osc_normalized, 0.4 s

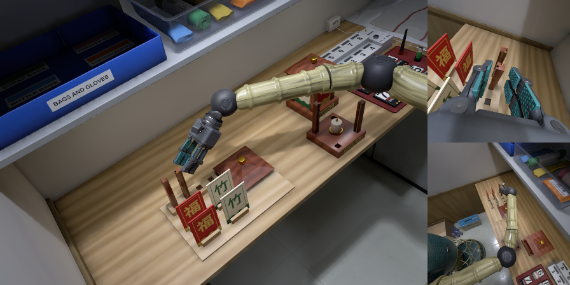R 846 369 1076, 1 81 -59, 100 -1 0, 36. Camera 133 641 1901, 62 -34 -71, -61 -77 -17

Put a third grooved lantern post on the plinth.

[-0.001, 0.032, -0.013, 0.000, 0.000, 0.001, 0.35]
